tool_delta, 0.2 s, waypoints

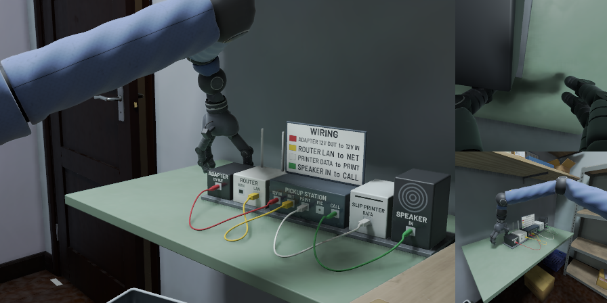R 0 414 1616, 16 96 22, -83 1 55, 111, tips 0 -67 177, 15 67 178, -15 66 178. Base. Camera 474, 0 22 98, 100 0 0

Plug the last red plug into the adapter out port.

R487519493500499504471t500512500i500481499m500480499 B500500501
